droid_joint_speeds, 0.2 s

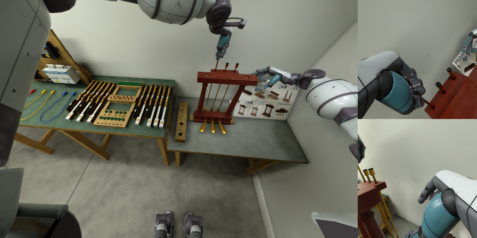R joints 67 55 -48 54 140 -64 -36, 802 -454 319, -6 79 -61, 92 29 28, 47, tips 22 12 153, 21 104 154, 9 54 93. L joints 127 12 -112 84 77 -45 55, 805 -187 486, 9 -4 -100, -87 48 -10, 1, tips 22 -46 153, 34 -67 155, 9 -68 155. Torso joints 524. Base. Camera 156 2 790, 59 2 -81, 3 -100 0

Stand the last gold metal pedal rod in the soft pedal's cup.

[0.00, 0.00, 0.00, 0.00, 0.00, 0.00, 0.00, 0.60, 0.000, 0.000, 0.000, 0.000, 0.000, 0.000, 0.000, 0.000, 0.000, -0.08, -0.03, -0.03, 0.00, -0.13, 0.01, 0.07, 1.00, 0.000, 0.000, 0.000, 0.000, 0.000, 0.000, 0.000, 0.000, 0.000, 0.000, 0.000, 0.000, 0.00]
